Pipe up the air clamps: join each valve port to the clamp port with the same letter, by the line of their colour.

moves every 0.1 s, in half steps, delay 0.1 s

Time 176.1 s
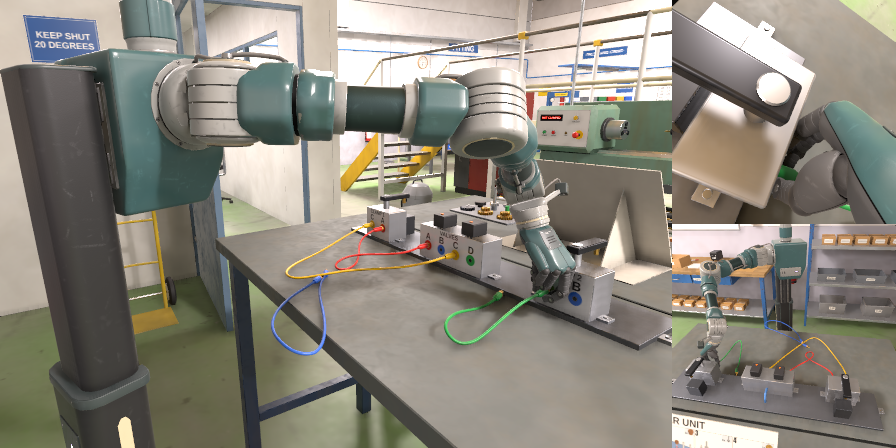C515 R603589449498596528543526414012t511534624i524560626m506562626r490542556l478542551e547501398

Rt501497500i500502500m500502500
Rt501498500
Rt500498500i500502500m500502500
R491500495503504497500t501496500i500503500r500499504l500499503
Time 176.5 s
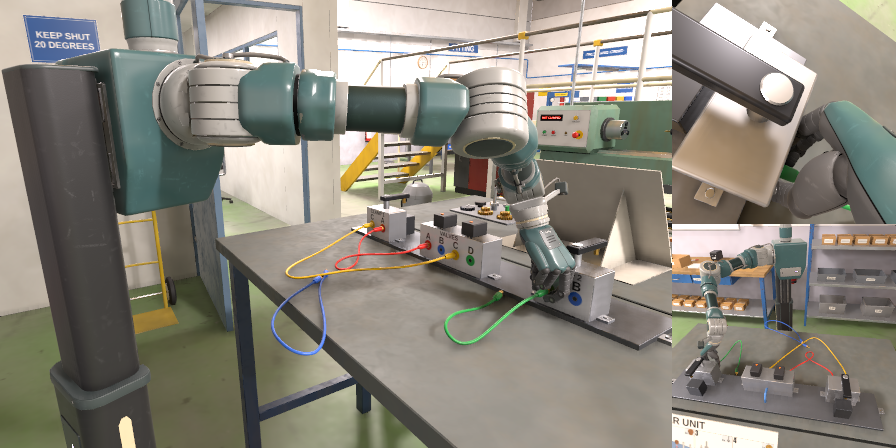C515 R603589450498596528543526414016t512532624i524562626m506564626r490542556l478542551e547501398

R484502491507510491500t502497500
R475502487510516486500r500499507l501498506
R471502485513518483500l500499503
R478502490510512488500r500499504
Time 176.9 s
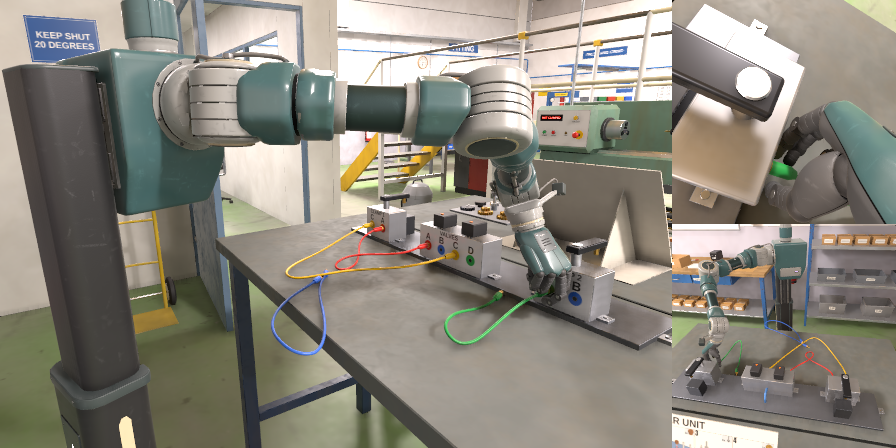C515 R601589448505595532539527412022t514529624i524565626m506566626r490541561l478540554e547500394

Rr500500502l500500502
Rr500500502
R498498501
Rl501500502
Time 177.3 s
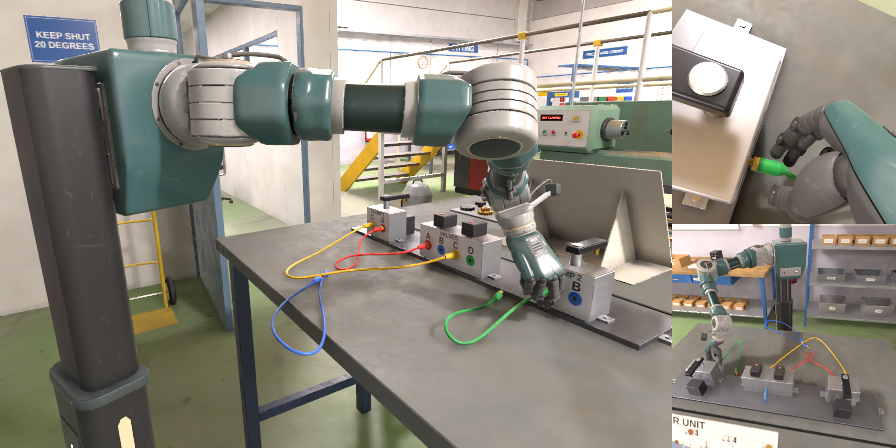C515 R599590447512593535536529411022t514529624i524565626m506566626r490540565l478539558e547500390

hold
hold
hold
hold
R499496498500492500500t501501500i500498499m500499499
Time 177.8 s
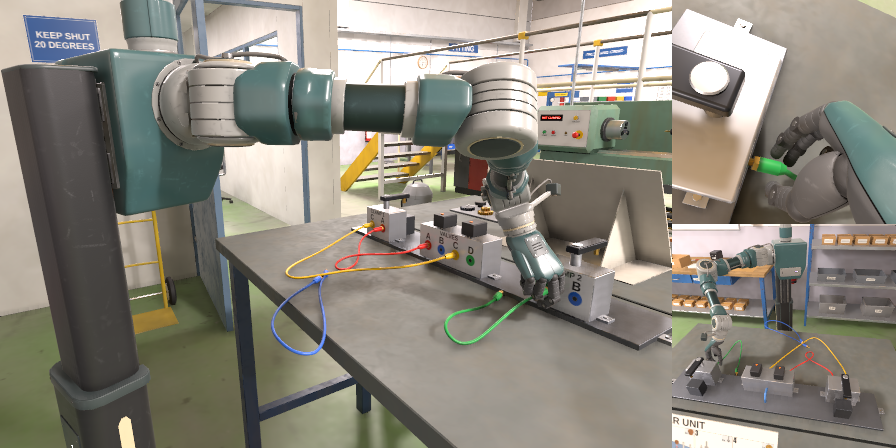C515 R599590447511593535536529411022t514529624i524565626m506566626r490540566l479539559e547500390

R499496498500486500500t501507499i500495499m500496499r500500499l500500499
R497496495500488500500t501501500i500498500m500497500r499500500l500499500
Rt500503500i500497500m501496500r500500501
Rt500502500i500496500m501496500r500500501l500500501
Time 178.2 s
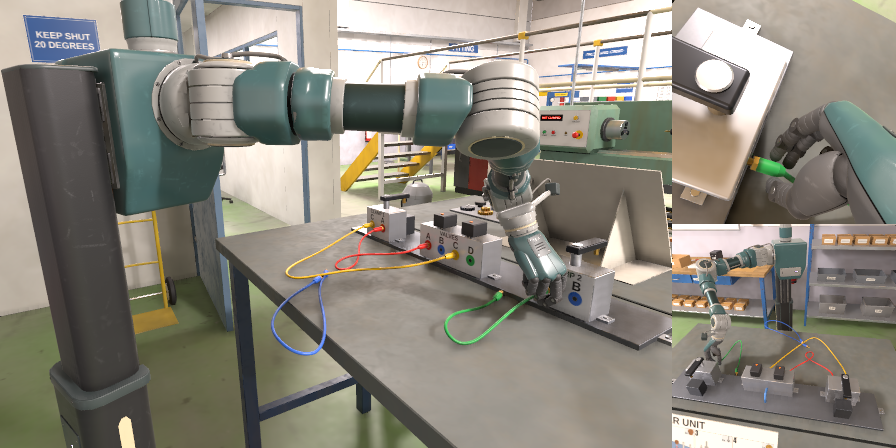C515 R599589447509593536542529414015t515532624i524562625m506562625r490540566l479539559e547500388

R498498501t500503500i500496500m500495500
Rt500503500i500496500m500495500
Rt500498500i500501500m500495500
Rt500501500i500499500m500499500
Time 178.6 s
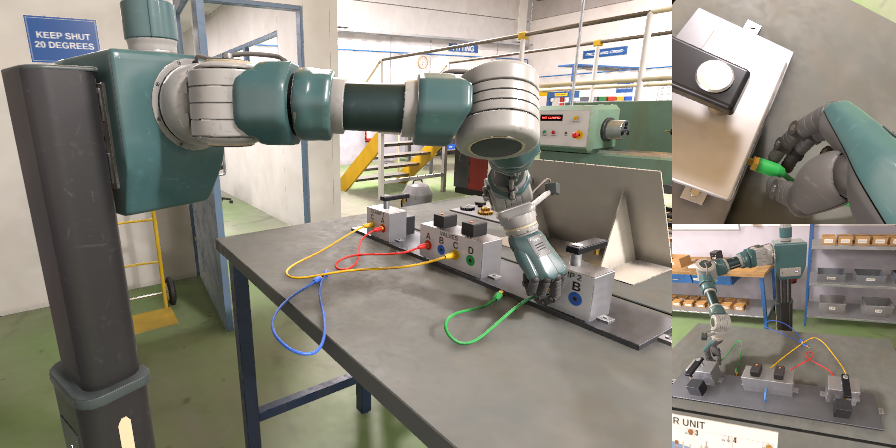C515 R599589447509593536542529414010t515533624i524559626m507557626r490540567l479539560e547500388

Rt501513496i499494498m499495497r500500498l500500498
Rt503523492i498489496m499492495r500500497l501500497
Rt502518494i498491497r500500497
R495496503497506503500t502520493i498490497m500491496r500500497l501501497
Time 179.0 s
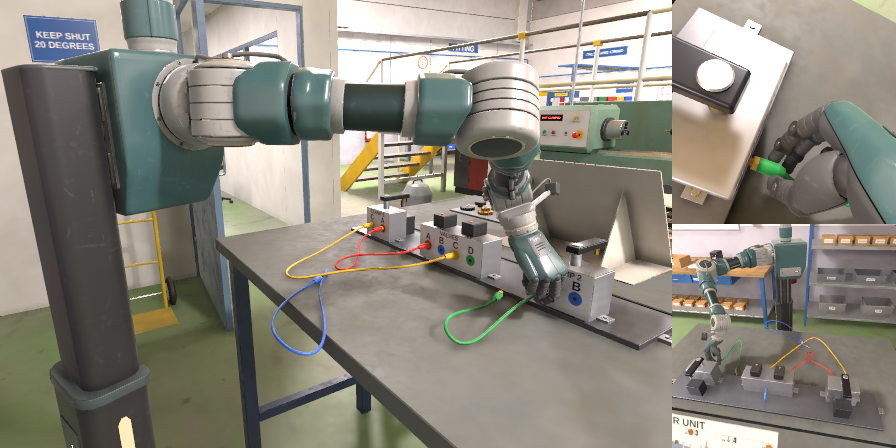C515 R599590447509593536542529414007t515535624i524558625m506556625r490540564l479539558e547500388

R495496505496512507500i498489496r500500497
R496496505496512505500t503521492m499490495r500500497l500500498
Ri498488496m499489495r500500497l500500498
R498496501t503524490i497487495m499488494l500500498
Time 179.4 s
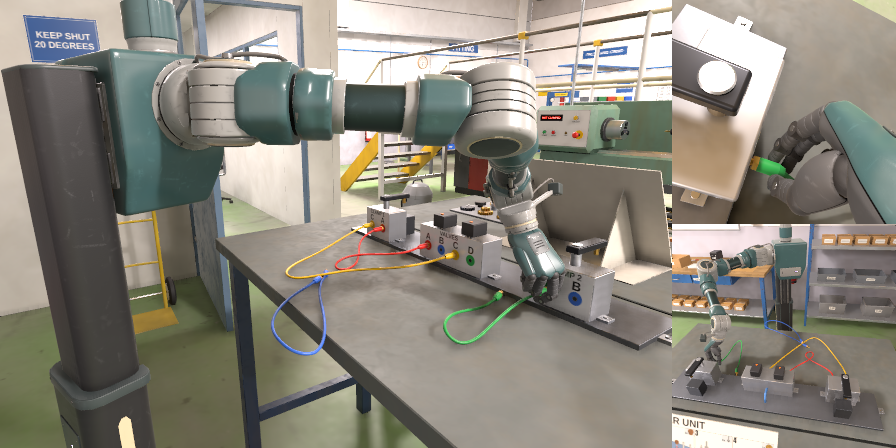C515 R598589447508594533535528411006t514536624i524558625m506556625r490540561l479540555e547500391

Rt504526488i497485494m499486493r500501497l500501498
Rt505533484i496482492m498483491l500501498
R501496502t505536481i496480491m498481490r500501498
R505494504t506537480m497481489l500501499
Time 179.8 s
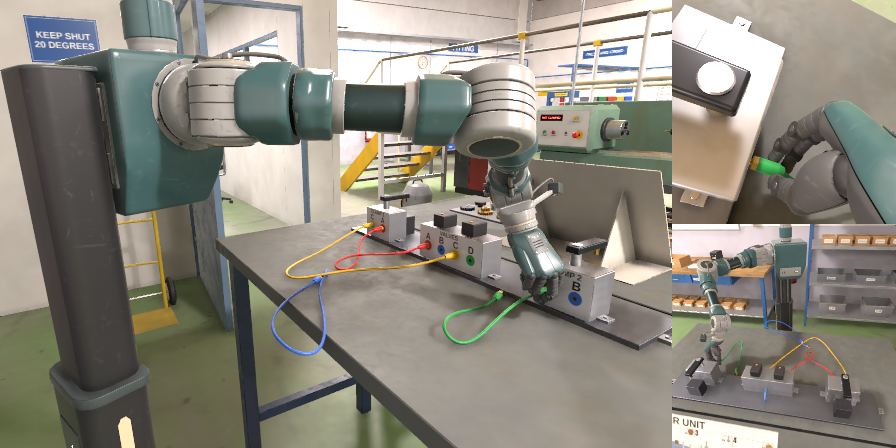C515 R598589447508594533535528411006t514536624i524558625m507556625r490541558l478541552e547500391

R509494507i494479491m498481489r499501499l500501499
R509494511t507537480m498480489
R510494515
R512492518502498499500t508538480i490482492r500501499
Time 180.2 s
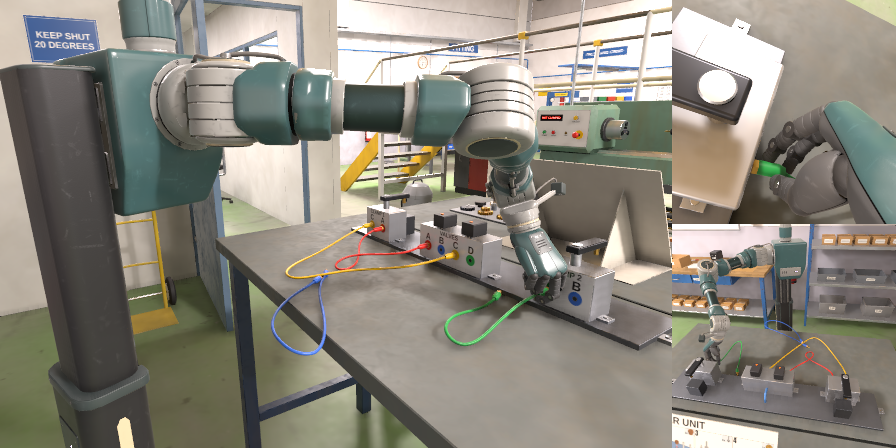C515 R599589447508594532534528410004t512536623i530555625m506556625r490542557l478542551e547500392

R513492518
R517492519
R521494522
R523494523
